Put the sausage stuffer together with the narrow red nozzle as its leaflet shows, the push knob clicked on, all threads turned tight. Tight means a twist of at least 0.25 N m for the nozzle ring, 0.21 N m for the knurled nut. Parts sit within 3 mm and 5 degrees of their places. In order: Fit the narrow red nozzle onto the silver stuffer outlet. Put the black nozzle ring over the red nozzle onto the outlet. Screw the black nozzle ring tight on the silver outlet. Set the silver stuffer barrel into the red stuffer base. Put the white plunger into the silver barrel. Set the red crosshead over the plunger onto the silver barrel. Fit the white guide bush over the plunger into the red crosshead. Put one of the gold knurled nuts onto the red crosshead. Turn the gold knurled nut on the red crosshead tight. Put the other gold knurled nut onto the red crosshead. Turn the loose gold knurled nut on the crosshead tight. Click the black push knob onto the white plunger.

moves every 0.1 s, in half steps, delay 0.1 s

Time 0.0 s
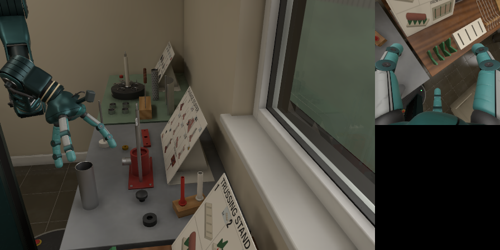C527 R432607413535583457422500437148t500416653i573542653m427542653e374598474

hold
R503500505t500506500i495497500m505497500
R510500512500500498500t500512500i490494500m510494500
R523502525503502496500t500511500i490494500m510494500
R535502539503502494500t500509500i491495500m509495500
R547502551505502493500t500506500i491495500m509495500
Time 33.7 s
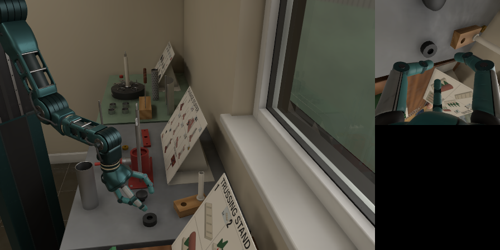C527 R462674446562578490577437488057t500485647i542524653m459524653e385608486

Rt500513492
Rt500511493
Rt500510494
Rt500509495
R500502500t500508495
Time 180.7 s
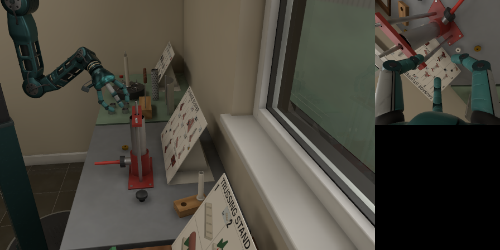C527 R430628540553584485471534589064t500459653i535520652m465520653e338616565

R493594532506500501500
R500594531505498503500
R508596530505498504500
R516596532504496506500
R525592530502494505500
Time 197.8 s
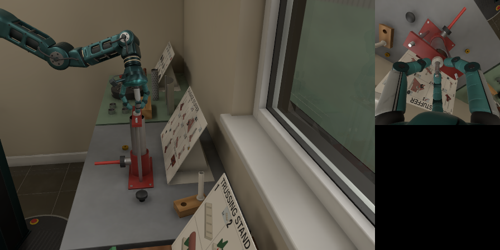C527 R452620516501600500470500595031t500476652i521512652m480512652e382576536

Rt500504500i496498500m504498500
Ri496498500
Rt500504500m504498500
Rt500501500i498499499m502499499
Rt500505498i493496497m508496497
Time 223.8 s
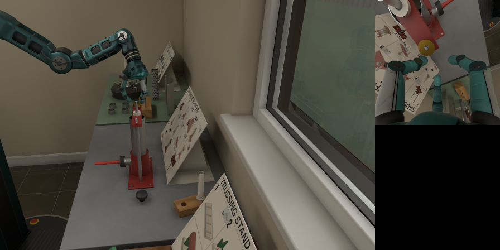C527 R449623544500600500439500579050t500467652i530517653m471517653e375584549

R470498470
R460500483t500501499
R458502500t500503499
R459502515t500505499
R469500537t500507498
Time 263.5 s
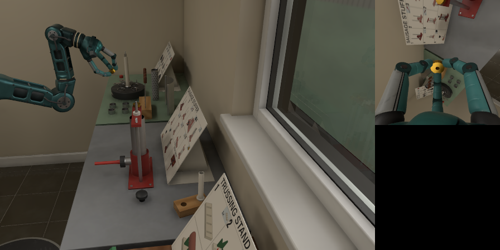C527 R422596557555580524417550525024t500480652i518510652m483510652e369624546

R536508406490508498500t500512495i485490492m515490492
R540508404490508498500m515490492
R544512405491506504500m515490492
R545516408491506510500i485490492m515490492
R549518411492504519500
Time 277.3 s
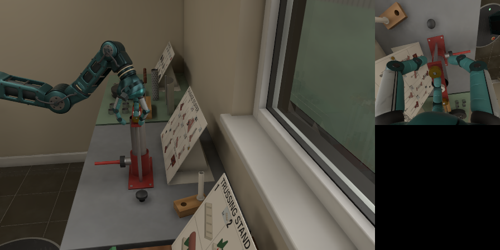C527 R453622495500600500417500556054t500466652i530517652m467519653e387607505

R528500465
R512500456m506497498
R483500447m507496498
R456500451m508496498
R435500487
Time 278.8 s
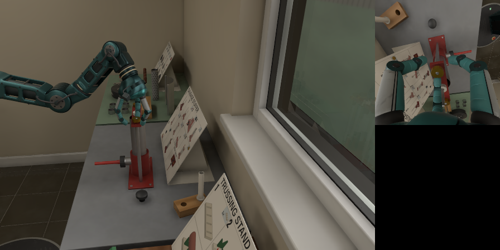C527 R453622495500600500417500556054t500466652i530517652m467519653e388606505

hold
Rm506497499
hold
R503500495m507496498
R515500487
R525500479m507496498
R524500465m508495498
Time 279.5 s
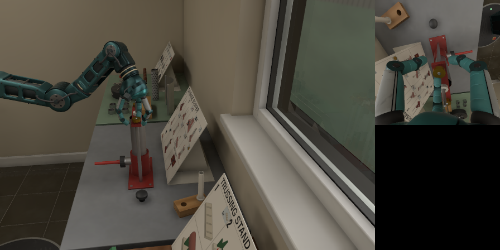C527 R455622494500600500417500556054t500466652i530517652m467519653e388605505

R511500453m509495498
R484500445
R456500451m509495497
R439500490m502499499
R441500534m496502501
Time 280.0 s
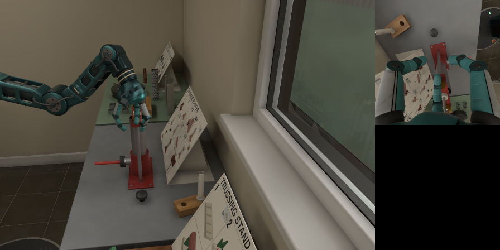C527 R452622483500600500418500557048t500466652i530517652m476514651e388606499

R475500558m495503502
R514500554
R535500535m498501501
R540500513m498501500
R544500494
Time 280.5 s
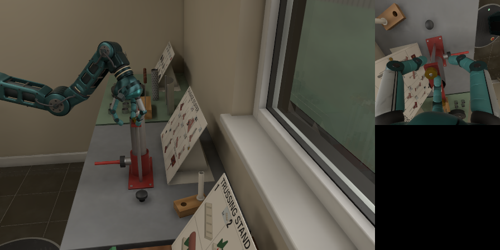C527 R450622494500600500417500556053t500466652i530517652m469518653e387609504

R541502481
R528502467m505497499
R510500457m506496499
R483498449m507496499
R458498449m509495498
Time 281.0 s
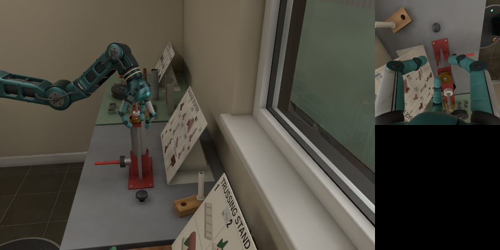C527 R458623490500600500418500557056t500466652i530517652m465520653e389602502

R433502487i499500500m509495498
R425500530m507496498
R465498556m501500500
R514500554m497502501
R541504536
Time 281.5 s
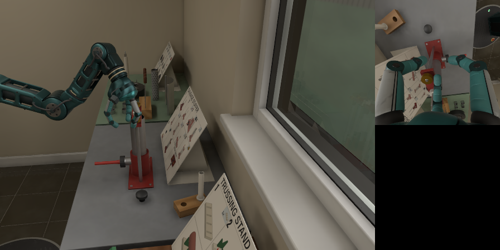C527 R447622491501600500418501557048t500466652i530517652m474515651e386612502

R542502514m496502501
R543500491
R538500478
R526500467m504498499
R510500457m506497499
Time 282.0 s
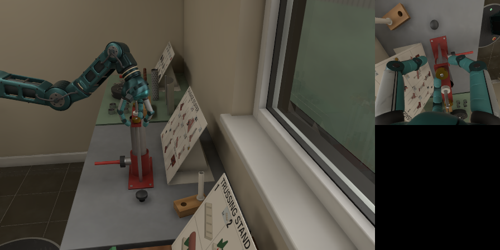C527 R457623493499600500418499557055t500466652i530517652m465520653e388604504

R483500449m507496498
R458500449m509495498
R434502485m509495498
R422500527m509495498
R461498557
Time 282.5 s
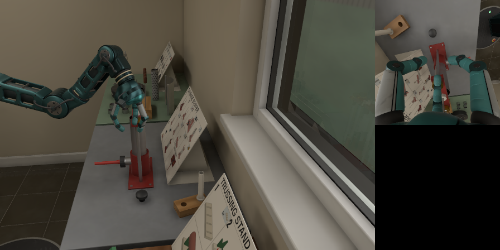C527 R450623485500600501418500558049t500466652i530517652m474515651e387608499

R510502556m498501501
R541504536m496502501
R544504516500494502500m495503501
R531502515500462498500
R515502526500432498500
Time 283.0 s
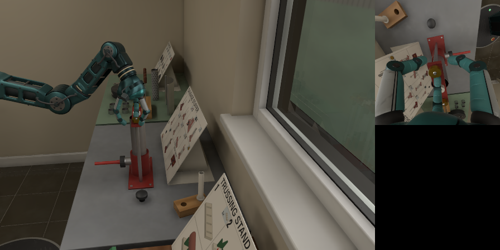C527 R453623495499600500415500553053t500466652i530517652m469518653e387608505

R503502523500444498500
R499500512
hold
hold
hold
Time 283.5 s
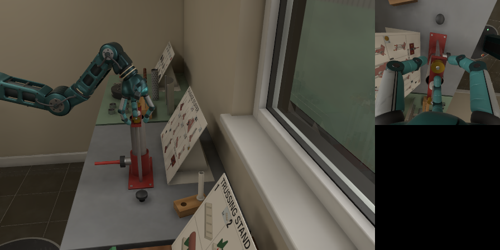C527 R454623499500600500403500525052t500466652i530517652m469518652e387609504

Rt500502500i498499500m502499500
Rt500507500i493496500m507496500
Rt500511500i490494500m510494500
Rt500511500i490494500m510494500
Rt500501500i498499500m501499500
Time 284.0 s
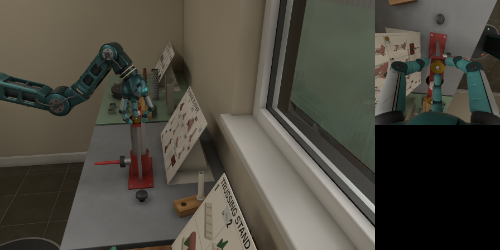C527 R454623499500600500403500525035t500475652i523513653m477514652e387609504

Rt500505498i493496497m507496497
Rt500509496i488493494m512493494
Rt500513495i484491492m516491493
Rt500509497i487492494m512493495
Rt500506498i489494495m509495496
R500500500500506500500
R500500502500540500500m510494496
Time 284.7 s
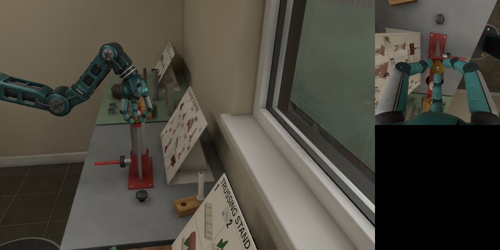C527 R454623499500600500403500525025t500480651i518511651m482511651e387609504

R500500502500576500500t500507497i488493495
R500500502500596500500m511494495
R500500502500600500500t500509496i486492493m512493494
R500500502500600500500t500510495i485492492m513493493
R502500500500598502500t500511495m513493493
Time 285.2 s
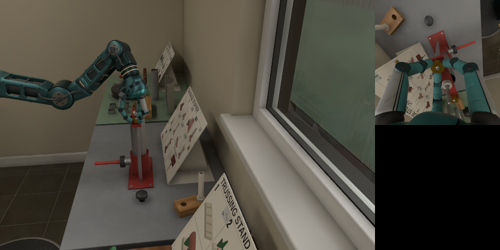C527 R454623499500600501429500571024t500480651i518510652m482510651e388604510

R500500500500588502500
R500498500498570500500t500510496
R500498500498542500500
hold
hold
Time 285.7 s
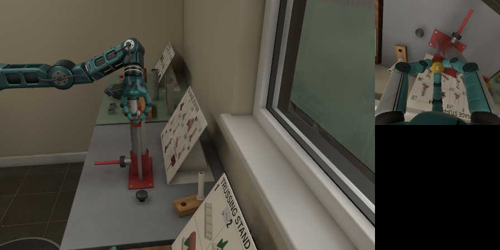C527 R454623499500600500496500600024t500480651i518510651m483510651e390586512

R500500500
Rt500508497i489493495m510495496
Rt500503499i496498499m503498499
R500498500502498500500t500499500i501500500m499500500
R500498500502474500500t500499500
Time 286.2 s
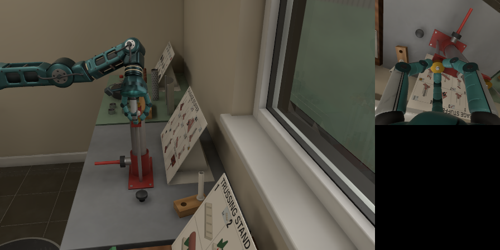C527 R454623499500600500497500600025t500479652i518511652m482510651e390585512

R500500500500446500500t500498500i501501500m499501500
R498502502500430500500t500498500i501501500m498501500
R498500502500414500500t500496500i503502500m496502500
R498500500500398500500m497501500
R498502498500396498500
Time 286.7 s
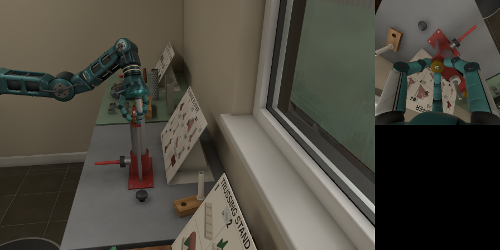C527 R454623499500600501459499591030t500476652i521512652m480511651e389600511

R499500496500410498500t500498500i502501500m498501501
R500500498500442500500m498501501
R500500500500474500500t500498501m497502501
Ri501501500
hold
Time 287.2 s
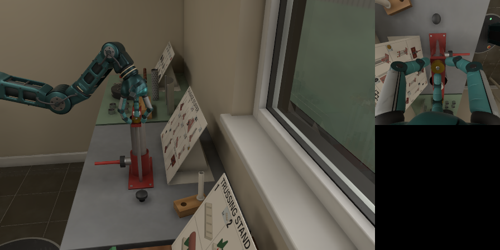C527 R454623499500600500408500540038t500472652i524514652m477513652e387608506

R500500500500502500500t500502500i499499500m501499500
Rt500506500i496498500m504498500
hold
Rt500505500i496498500m504498500
Rt500505500i496498500m504498500
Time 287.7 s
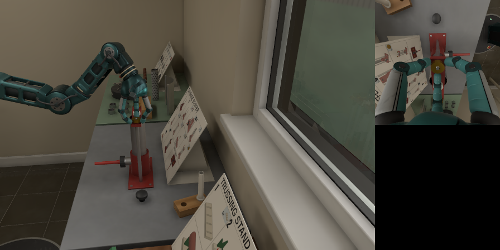C527 R454623499500600500409500541033t500476653i522513652m478513652e387608506

Rt500505500i496498500m504498500
Rt500501500i496498500m504498500
Rt500504498i496498498m503498498
Rt500516492i482490490m517490490
R500500500t500526486i471483480m529483480
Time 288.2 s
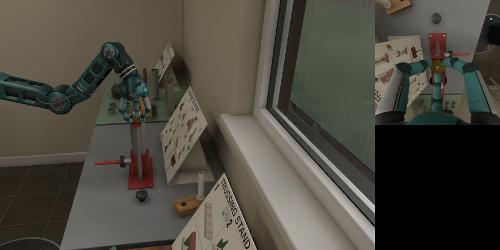C527 R454623499500600500409500541026t500479653i519511653m482511652e387608506

R500498500500502500500t500530482i466480474m534480475
R498498500500534500500m533481475
R498498500500576500500
R498498502500600500500
R498498502500606500500
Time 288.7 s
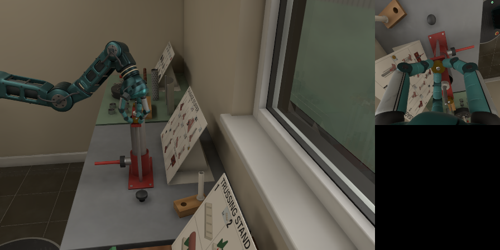C527 R454623498500600501427500568022t500482651i518510652m483510651e388606508

R497498503500596500500
R497498503500580502500
R497498503500552502500
Rt500524486
hold
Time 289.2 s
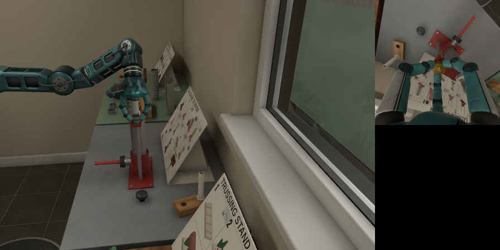C527 R454623498500600501483499598021t500485650i518510652m481511652e390592511

hold
hold
Rt500514493i478488487m524487487
Rt500502499i496498499m505498499
Rt500499500i501500500m499500500
Rt500499500i501501500
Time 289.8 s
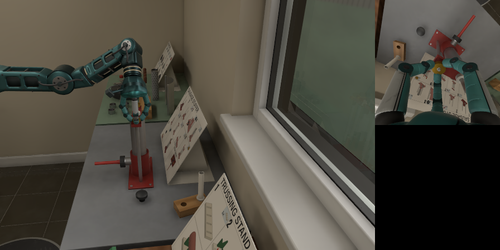C527 R453623498500600501483499599024t500483651i519511652m480512653e390591511

Rt500500499i501501499m499501499
Rt500500499m498501500
R499500504500500500500t500493499i506503499m494503500
Rt500491500i505503500m496502500
Rt500490501
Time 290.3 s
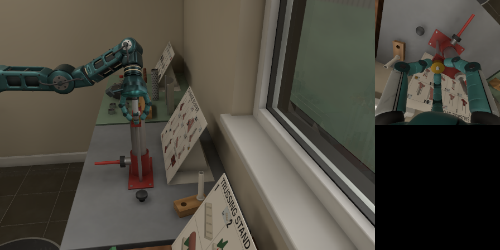C527 R454623499500600500484500599034t500477651i522513652m477514652e390591512

Rt500496501
hold
hold
Rm499500500
R500498500t500498500i503501500m497502500
R500492500500496500500t500492500i507504500m492504500
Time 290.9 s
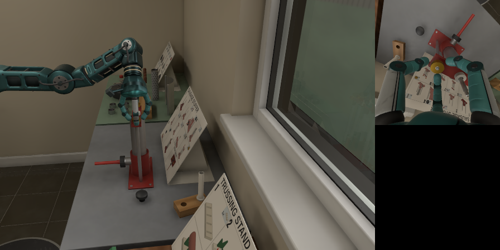C527 R454623499500600500484500599041t500471652i525514652m475514652e390591512

R500482500500488500500t500487500i512507500m488507500
R504468501501480496500t500489500
R508456502502476492500
R518454502506482483500
R532458503510494474500
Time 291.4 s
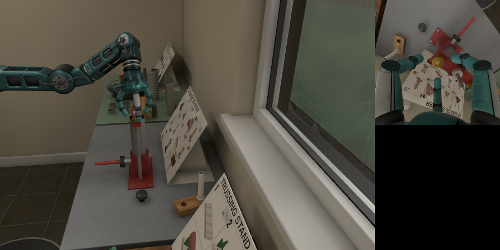C527 R454618499502600501474500597067t500458652i536521652m464521652e390591512

R546472504515512462500
R556484507520528455500
R560492505525536454500
R563490504529540455500
R562488500530542458500
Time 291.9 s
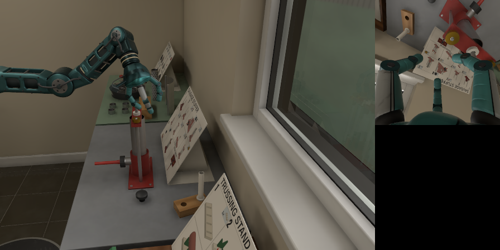C527 R467610501535593512483494598069t500457652i537522652m463522652e390593509

R558488497532544460500
R555488492533546464500
R552488489534548469500
R545488483537548473500
R538488478539548474500
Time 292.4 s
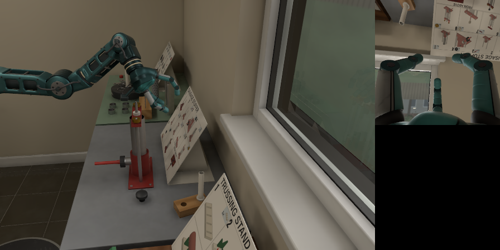C527 R483607499569571514516466593070t500457652i537522652m463522652e390594507

R529488470542548477500
R524492468544548477500
R516496465544546477500
R508502463546546480500
R503506460545546482500
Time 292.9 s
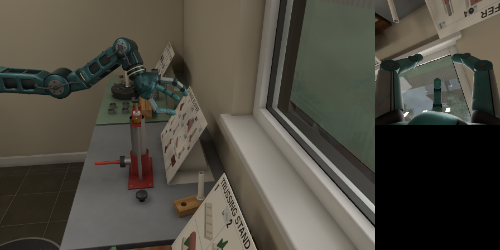C527 R491604492586551503539431561070t500457652i537522652m463522652e390593503

R498508456545544482500
R491514457547544482500
R487518456547544482500
R483524457547544482500
R479528458549544482500
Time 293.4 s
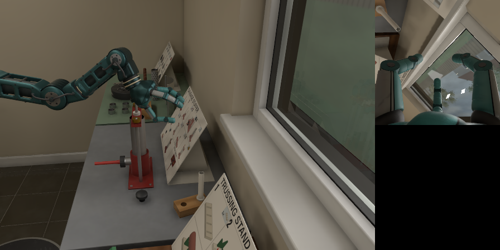C527 R490606481591539485540409510070t500457652i537522652m463522652e388601497

R474534459551544483500
R472536459549542482500
R480528471533530489500
R492512488515512495500
hold
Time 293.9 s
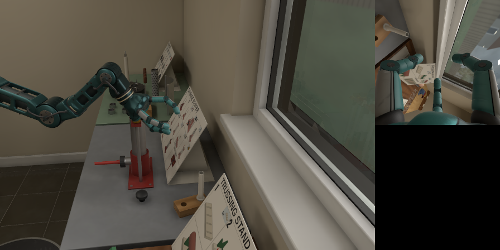C527 R484614470588536467522411461070t500457652i537522652m463522652e384615492

hold
R487518487518516494500
R474538471540534486500
R465554465551542485500
R464554467551542485500
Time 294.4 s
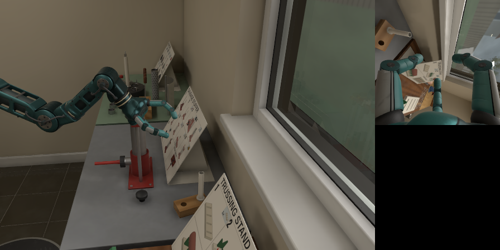C527 R482617468586536464515415450070t500457652i537522652m463522652e381620490

R463560473551542483500
R462562477551542483500
R459566482551542483500
R460568487551540481500
R459570491551540481500
